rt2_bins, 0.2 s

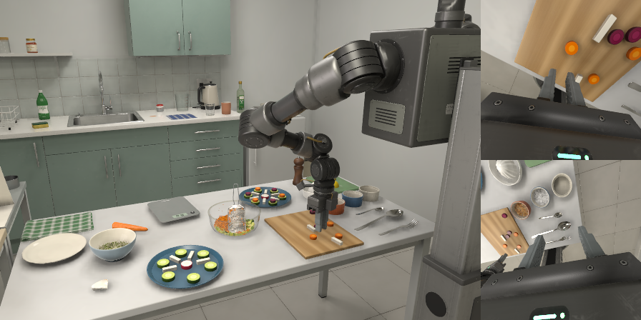R 500 -259 372, 0 0 -100, -3 -100 0, 60. L 293 171 78, 0 0 -100, 32 -95 0, 19. Base. Camera -655 866 665, 88 -37 -29, -39 -92 -1

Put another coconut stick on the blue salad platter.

0 128 128 128 128 128 128 115 124 99 123 128 128 108 211 128 128 128
